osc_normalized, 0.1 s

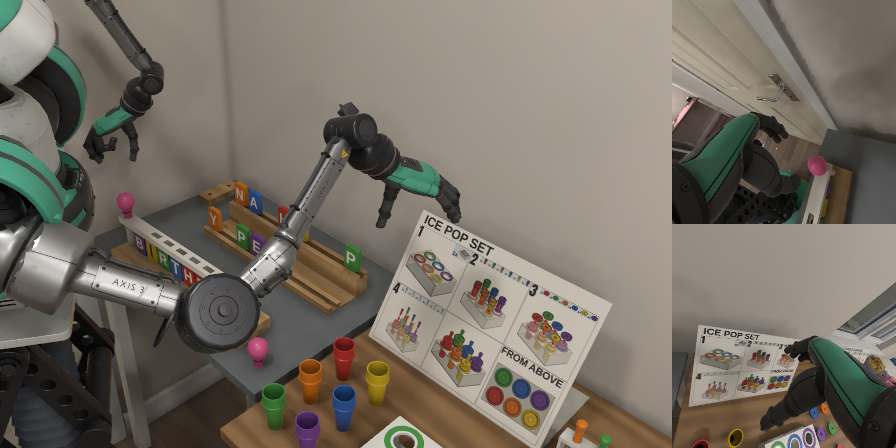R 622 -44 402, 13 10 -99, 99 -4 12, 96, tips 15 -12 123, 21 106 124, 4 106 125, -13 107 122, -28 104 102. L 110 521 283, -1 1 -100, 99 -17 -2, 58, tips 15 -10 124, 23 -83 125, 6 -83 125, -10 -40 66, -21 -39 59. Base. Camera 244 -929 993, 22 81 -54, 97 -25 2

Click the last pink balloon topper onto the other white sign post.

[0.000, 0.000, 0.000, 0.000, 0.000, 0.000, -1.00, 0.000, 0.000, 0.000, 0.000, 0.000, 0.000, 0.000, 0.000, 0.000, 0.000, 0.000, 0.000, 0.000, 0.000, 0.000, 0.000, 0.000, 0.000, 0.000, 0.000, 0.000, -0.20, 0.000, 0.000, 0.000, 0.000, 0.000, 0.000, 0.000, 0.000, 0.000, 0.000, 0.000, 0.000, 0.000, 0.000, 0.000, -0.015, -0.105, 0.003]
